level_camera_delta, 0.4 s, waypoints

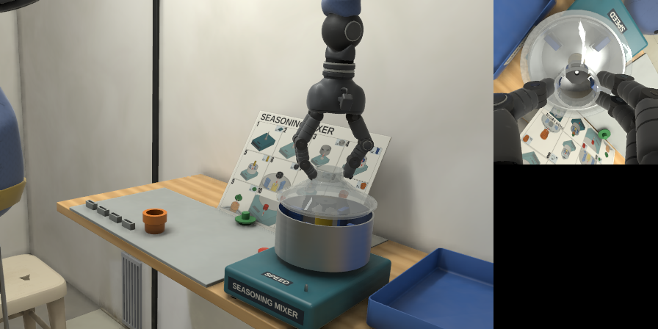R 177 267 1039, 0 100 0, -100 0 -2, 51, tips 0 -37 176, 15 36 178, -15 37 178. Base. Camera 523, 1 25 97, 100 -5 0

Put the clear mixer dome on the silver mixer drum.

R500500499500500500485t500520494i500485497m500484496 B500500500
